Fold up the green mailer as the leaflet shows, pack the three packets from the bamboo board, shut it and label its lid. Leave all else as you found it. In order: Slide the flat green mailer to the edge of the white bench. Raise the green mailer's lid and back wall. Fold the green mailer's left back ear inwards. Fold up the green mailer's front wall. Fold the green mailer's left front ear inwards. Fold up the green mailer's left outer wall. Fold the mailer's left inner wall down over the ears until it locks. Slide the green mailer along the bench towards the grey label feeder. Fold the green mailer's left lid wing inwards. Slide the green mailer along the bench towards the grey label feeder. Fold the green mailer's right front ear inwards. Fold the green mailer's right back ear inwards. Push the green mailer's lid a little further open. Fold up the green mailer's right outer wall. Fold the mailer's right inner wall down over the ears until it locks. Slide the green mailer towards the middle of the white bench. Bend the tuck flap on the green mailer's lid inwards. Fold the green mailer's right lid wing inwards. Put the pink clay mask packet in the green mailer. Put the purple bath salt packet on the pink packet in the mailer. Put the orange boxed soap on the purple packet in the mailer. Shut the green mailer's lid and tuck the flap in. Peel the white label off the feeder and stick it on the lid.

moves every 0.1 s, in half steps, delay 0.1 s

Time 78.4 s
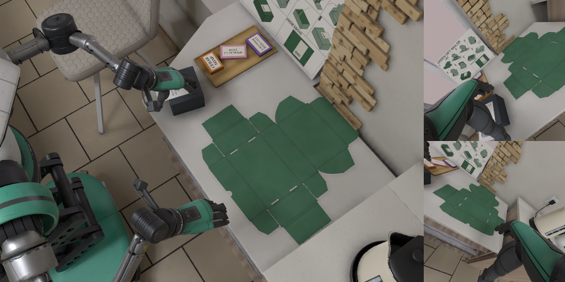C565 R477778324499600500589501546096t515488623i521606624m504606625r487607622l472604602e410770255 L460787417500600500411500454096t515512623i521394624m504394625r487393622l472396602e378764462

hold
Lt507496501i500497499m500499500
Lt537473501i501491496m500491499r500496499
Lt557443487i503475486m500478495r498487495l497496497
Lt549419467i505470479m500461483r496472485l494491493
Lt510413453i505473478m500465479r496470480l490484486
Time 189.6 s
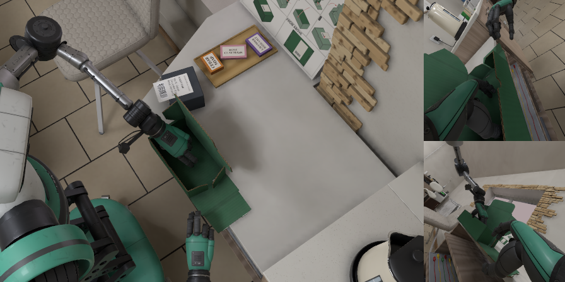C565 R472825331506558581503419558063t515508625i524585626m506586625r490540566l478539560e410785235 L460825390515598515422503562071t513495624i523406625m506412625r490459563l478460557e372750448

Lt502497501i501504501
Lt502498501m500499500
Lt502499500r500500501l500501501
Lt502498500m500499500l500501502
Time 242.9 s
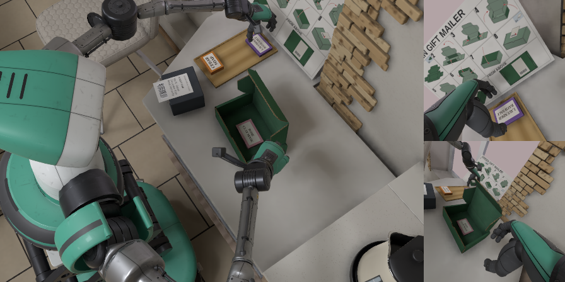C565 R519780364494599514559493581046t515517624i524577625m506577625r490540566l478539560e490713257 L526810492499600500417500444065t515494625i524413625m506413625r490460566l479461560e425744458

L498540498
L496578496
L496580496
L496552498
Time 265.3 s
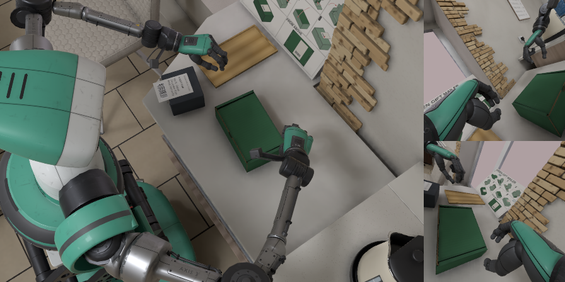C565 R537795381490597522533483593044t515517625i524576626m506576625r490540566l479539560e503728275 L490792447556581482419558509008t516462622i523440624m506439624r490460563l479461557e365741470

L473504495496500498500r500500502
L475500495t500503501r500500501
L475502495498500498500
L475502495498500496500
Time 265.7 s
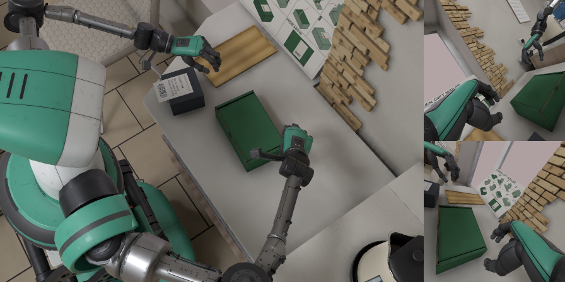C565 R537795381490597522533483593044t515517625i524576626m506576625r490540566l479539560e503728275 L485792446558579481420560507022t515472624i523434626m506434625r490460566l479461559e359743468

L473504495
L473502495498502498500
L475500495496502498500e477500491
L475500495496500498500e475502489
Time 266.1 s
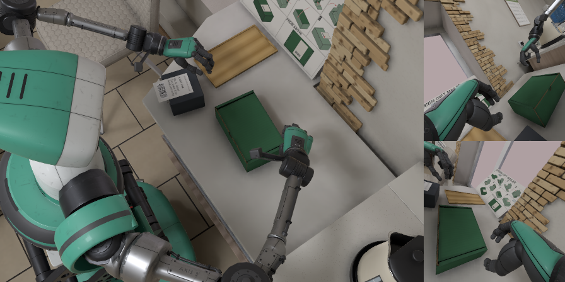C565 R537795381490597522533483593044t515517625i524576626m506576625r490540566l479539560e503728275 L479792446559578479421561506022t515472624i523434626m506434625r490460566l479461559e354743466

L473502493498500498500e474502487
L473500493e474500487
L473502495498500498500e476502487
L473502495498500498500
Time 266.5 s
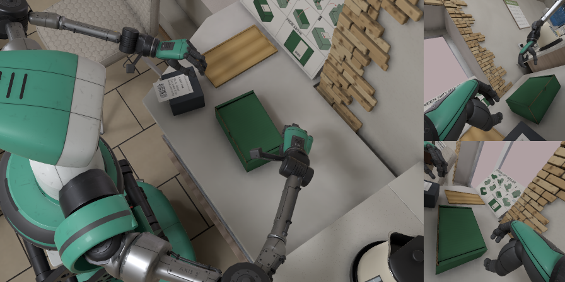C565 R537795381490597522533483593044t515517625i524576626m506576625r490540566l479539560e503728275 L473793444560577478422562505022t515472624i523434626m506434625r490460566l479461559e348743463

L473500495498500496500
L473502495
L473502495498500498500
L452502489496500498500e453508463
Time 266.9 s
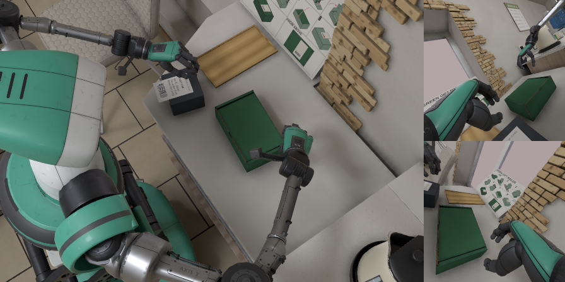C565 R537795381490597522533483593044t515517625i524576626m506576625r490540566l479539560e503728275 L468793443562575477423564504022t515472624i523434626m506434625r490460566l479461559e342744459

L413504482493500495500e413514423
L382506475493500493500e394514387
L374508472493502495500e398514363
L376506468493502495500e415520337
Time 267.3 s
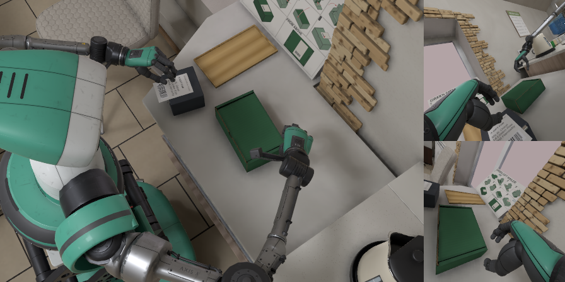C565 R537795381490597522533483593044t515517625i524576626m506576625r490540566l479539560e503728275 L448794439565572475426567501022t515472624i523434626m506434625r490460566l479461559e326746444

L378508468493502495500e437530318
L406508473494502497500e467526353
L456506485e492514432
hold
